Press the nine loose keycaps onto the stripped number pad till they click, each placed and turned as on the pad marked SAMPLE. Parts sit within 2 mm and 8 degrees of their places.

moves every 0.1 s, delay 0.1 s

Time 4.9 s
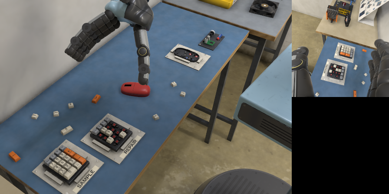C546 R481616393463560429408487538152t500408676i530590678m500590678r470590678e574482424

hold
Ri500503499r500503499
Ri500513494r500513494
Ri500521490r500521490
Ri500528482r500528482
Ri500521485r500521485
Ri500512490r500512490
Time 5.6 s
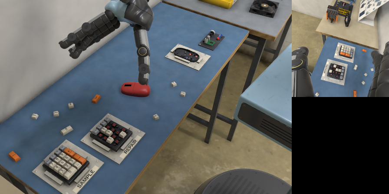C546 R481616393463560429408487538152t500407676i530614666m500590678r470614666e574482424

hold
Ri500508494r500508494
Ri500507494r500507494
Ri500505496r500505496 B495500500
Ri500503497r500503497 B482500499
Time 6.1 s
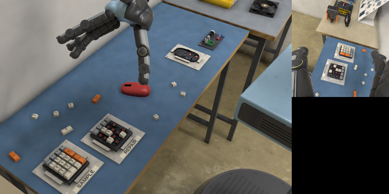C546 R481616393463560429408487538152t500407676i530623659m500590678r470623659e574482424

B466500499
B455500498
Ri500504497r500504497 B456500498
B467500498
Ri500503497r500503497 B483500500
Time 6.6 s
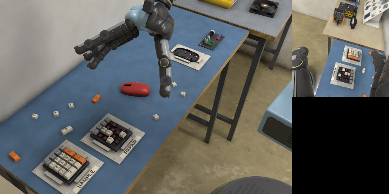C546 R494616381462560430408487538152t500407676i530623659m500590678r470623659e586482413

hold
hold
hold
hold
hold
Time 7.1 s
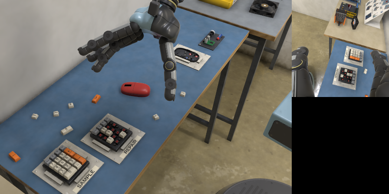C546 R496616380462560429408487538152t500407676i530625657m500590678r470625657e589482410

hold
hold
hold
R500503500e500503500
R500509500e500509500
R500515500e500516500
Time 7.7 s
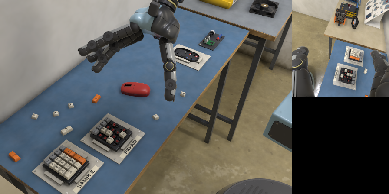C546 R496617380462560429408487538152t500407676i530625657m500590678r470625657e589482410

R500521500e500521500
R500526500e498524501
R500529500e496526503
R500526500e498524502
R500523500e500523500
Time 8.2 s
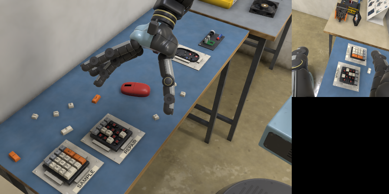C546 R496629380463560429408487538152t500407676i530625657m500590678r470625657e588493411

R501521500e501522499
R500522500e500522500
R500522501e500522501
R500521501e501522500
R500522500e500522500
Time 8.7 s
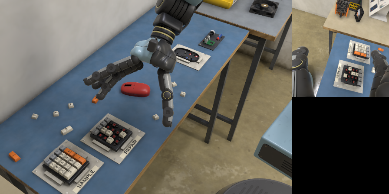C546 R496640380463560429408487538152t500407676i530625657m500590678r470625657e588504412

R500522500e500522499
R500523500e500522500
R500522500e501522499
R501521500e501522499
R500521500e501522499
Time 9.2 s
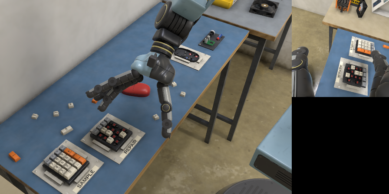C546 R496651380462560429408487538152t500407676i530625657m500590678r470625657e588515412

R500519500e503521498
R500514500e505518497
R501507500e504510497
hold
hold
